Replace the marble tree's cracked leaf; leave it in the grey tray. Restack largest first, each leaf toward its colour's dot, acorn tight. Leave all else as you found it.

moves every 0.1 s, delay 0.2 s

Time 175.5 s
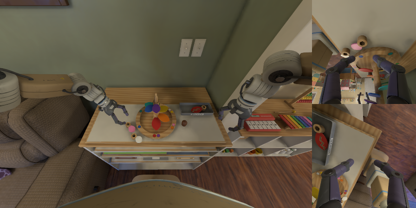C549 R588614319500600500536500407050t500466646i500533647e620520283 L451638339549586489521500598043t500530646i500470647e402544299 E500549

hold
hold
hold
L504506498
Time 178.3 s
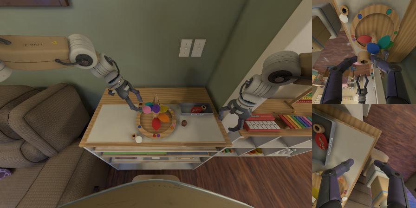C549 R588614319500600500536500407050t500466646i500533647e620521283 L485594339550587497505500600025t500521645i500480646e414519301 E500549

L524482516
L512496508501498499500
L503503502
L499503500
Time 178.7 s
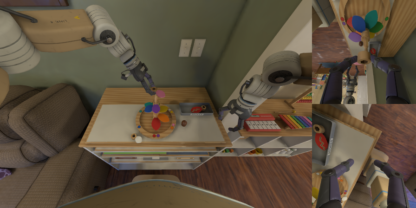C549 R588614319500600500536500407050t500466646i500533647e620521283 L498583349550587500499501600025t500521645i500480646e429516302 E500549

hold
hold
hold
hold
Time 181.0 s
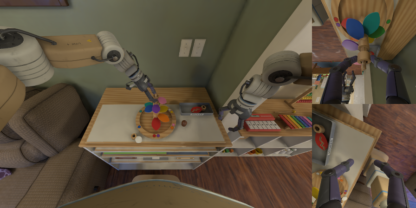C549 R588614319500600500536500407050t500466646i500533647e620521283 L499600349551586503495500600025t500521645i500480646e426527304 E500549

L498501498t500501500i500499500
Lt500503500i500497500
L499499498t500505500i500495500
Lt500507500i500493500
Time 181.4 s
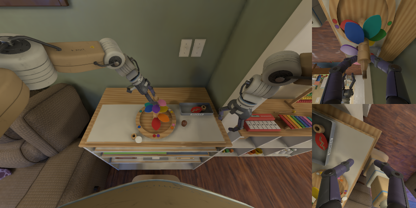C549 R588614319500600500536500407050t500466646i500533647e620521283 L499602349552586503495499600028t500523646i500478646e426528304 E500549

hold
Lt500503500
hold
L497495498
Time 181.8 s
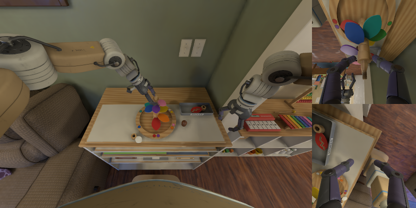C549 R588614319500600500536500407050t500466646i500533647e620521283 L499602349551586503495500600042t500530646i500471646e426528305 E500549

L494488498
L486481497
L476478494500499500500
L468490487500498500500
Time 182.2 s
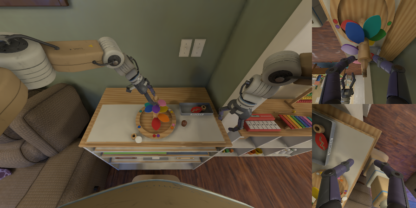C549 R588614319500600500536500407050t500466646i500533647e620521283 L497599349551586503495499600043t500530646i500470646e423525304 E500549

L463511478500497500500e460503492
L464532470499495500500
L465545465499494501500
L468549463499494501500
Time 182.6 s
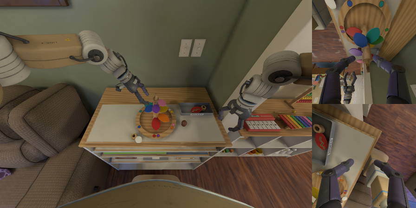C549 R588614319500600500536500407050t500466646i500533647e620520283 L485599343551586506491499600043t500530646i500470646e406526300 E500549

L469550463500494500500
L469550464500494500500
L470550464500493501500e474528483
L475545469499494501500
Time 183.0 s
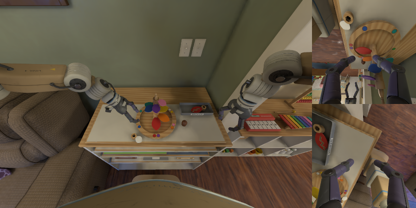C549 R588614319500600500536500407050t500466646i500533647e620520283 L469623326550586510480500598043t500530646i500470646e391539294 E500549

L484537478499496500500
L493524488500498500500
L498512495
L500503499
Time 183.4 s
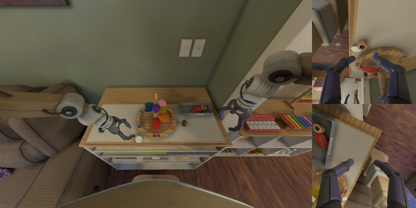C549 R588614320500600500536500407050t500466646i500533647e621521283 L463639317548587513474500597043t500530646i500470646e386548289 E500549

hold
hold
L500499499
hold
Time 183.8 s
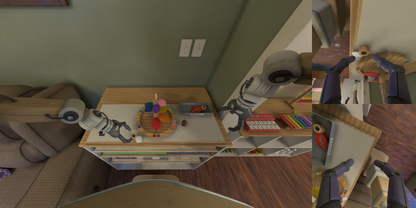C549 R588614319500600500536500407050t500466646i500533647e620521283 L462641317548587513474500597043t500530646i500470646e386549289 E500549

L502502500500505500500
L506508502500514500500
L508514502500518500500
L507517502500516500500
L504515501500510500500t500489500i500512500
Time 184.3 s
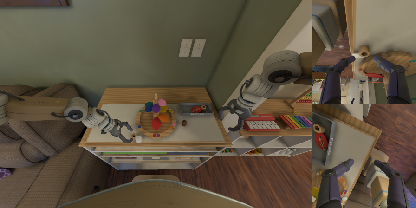C549 R588614320500600500536500407050t500466646i500533647e620520283 L465645318550587505490500599043t500530646i500470646e390551292 E500549

L501510500
L499504498501501500500t500489500i500512500
Lt500498499i500505498
Lt500492496i500514494
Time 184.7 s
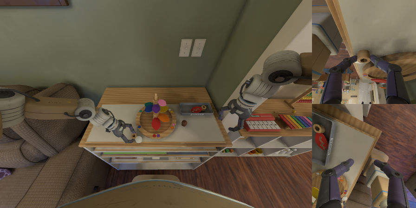C549 R588614319500600500536500407050t500466646i500533647e620520283 L466650318550587500499500600027t500522646i500478647e394553294 E500549

Lt500486494i500522490
Lt500485494
Lt500484494i500522491
hold
L501498500
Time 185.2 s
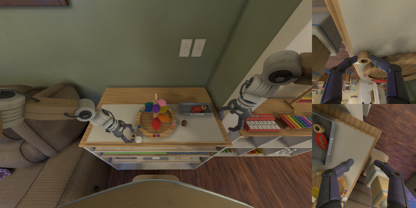C549 R588614319500600500536500407050t500466646i500533647e620520283 L465650318550587501499500600025t500522645i500480646e394553294 E500549

hold
L501498500
hold
hold
L500490498
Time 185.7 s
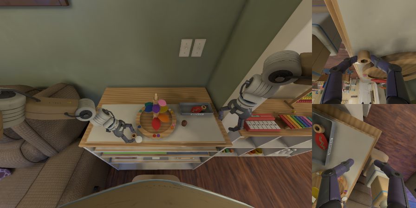C549 R588614319500600500536500407050t500466646i500533647e620520283 L466650318550587501499500600025t500522645i500480646e394553294 E500549

L502480499500498500500
L507464499500493500500e495480501
L514450500500487500500e494472501
L522441499500482500500e501471504
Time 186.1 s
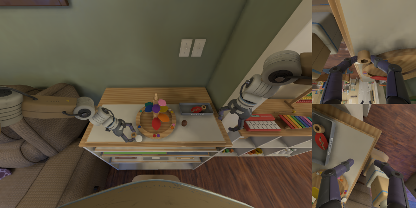C549 R588614319500600500536500407050t500466646i500533647e620520283 L467644318550587502497500600025t500522645i500480646e392549294 E500549

L527436499499477500500e509467508
Re498500502 L529436500499476500500e520462511
L530437502500475500500e531457513
L530440510500475500500e539455512
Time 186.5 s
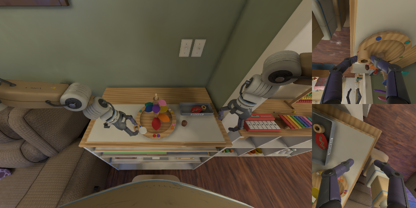C549 R588614319500600500536500407050t500466646i500533647e620520283 L476619319547587516468500595025t500522645i500480646e395534296 E500549

L529446520499475499500e543458508
L528454535499474499500
L527460546500474500500
L525467549500476500500
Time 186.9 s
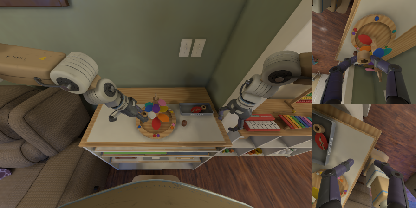C549 R588614319500600500536500407050t500466646i500533647e620520283 L488595326539586532437500578025t500521645i500480646e412517300 E500549

L522474544500479500500
L514487530501485500500
L507498517501491500500
L501504507501496499500
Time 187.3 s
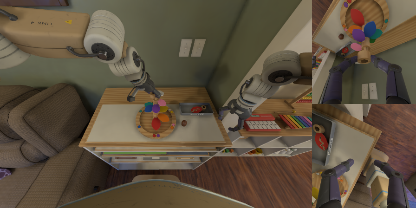C549 R588614319500600500536500407050t500466646i500533647e620520283 L499583346526587542415500553025t500521645i500480646e431511300 E500549

L499503501
L498501499
hold
hold
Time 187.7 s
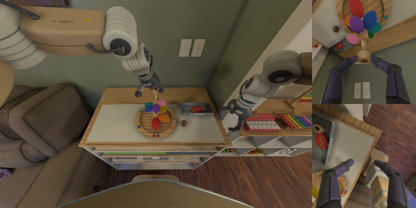C549 R588614319500600500536500407050t500466646i500533647e620520283 L500584349524587544412500548025t500521645i500480646e433512301 E500549

hold
hold
hold
L498499498
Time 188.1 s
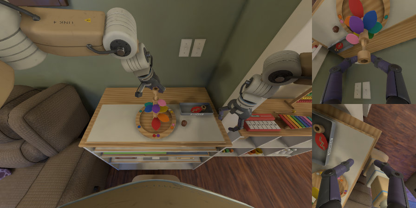C549 R588614319500600500536500407050t500466646i500533647e620520283 L500584349524587544412500548025t500521645i500480646e433513301 E500549

L497499498
hold
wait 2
L499501498
L499505498
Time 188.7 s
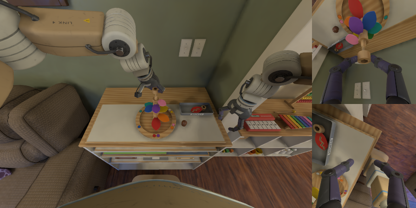C549 R588614319500600500536500407050t500466646i500533647e620520283 L499584349524587544412500548025t500521645i500480646e433513301 E500549

L499510498
L499515498500500501500
L499518498
L499518498
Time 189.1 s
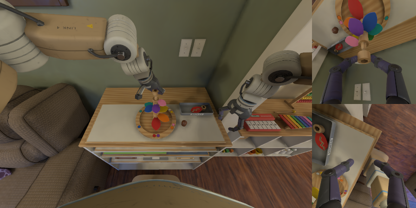C549 R588614319500600500536500407050t500466646i500533647e620520283 L499589349524587544412500548025t500521645i500480646e433515302 E500549

L499514498
L499509499t500488496i500516495
L498505498t500496499i500506499e501501500
Lt500501500i500499500
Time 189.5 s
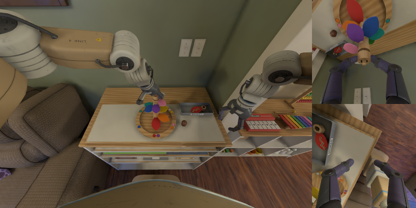C549 R588614319500600500536500407050t500466646i500533647e620520283 L499596349523587544412499548025t500522645i500480646e434519303 E500549

Lt500503500i500497500
L499499499t500505500i500496500
L499499499t500507500i500493500
Lt500505500
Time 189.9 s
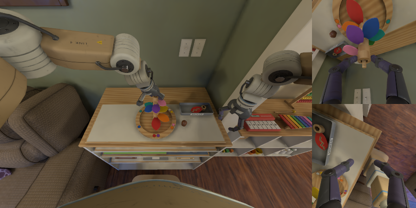C549 R588614319500600500536500407050t500466646i500533647e620520283 L499596349523587544412499548032t500525645i500476646e434519303 E500549

hold
hold
hold
L497491496
L495482491
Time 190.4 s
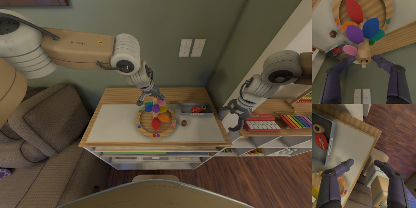C549 R588614319500600500536500407050t500466646i500533647e620520283 L499596349523587544412499548042t500530645i500471646e434519303 E500549

L489475481
L484472472t500507500i500493500
L483477471t500519500i500481500
L486485475500500500500t500520500i500480500
